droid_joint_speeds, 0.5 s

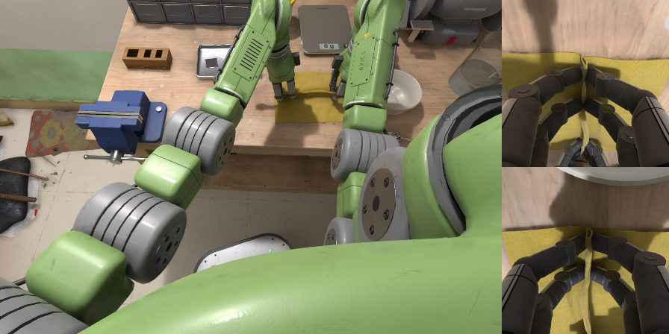R joints 29 -9 81 37 127 139 -64, 473 -414 16, 0 0 -100, -95 30 0, 0, tips 18 -4 146, 18 11 146, -18 9 147, -18 -6 147. L joints -41 53 11 36 156 115 -13, 519 -266 21, -8 -25 -97, 95 -30 0, 0, tips 18 5 147, 18 -10 147, -18 -9 148, -18 6 149. Torso joints 605. Camera 88 -20 627, 36 -12 -92, -31 -95 0

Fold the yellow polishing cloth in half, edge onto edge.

[0.00, 0.11, 0.25, -0.12, -0.28, 0.38, -0.31, 1.00, 0.000, 0.000, 0.000, 0.000, 0.000, 0.000, 0.000, 0.000, 0.000, 0.000, 0.000, 0.000, 0.00, -0.01, 0.23, 0.07, -0.22, 0.32, -0.12, 1.00, 0.000, 0.027, 0.032, 0.000, -0.034, 0.049, 0.000, -0.033, 0.051, 0.000, 0.032, 0.050, 0.001]
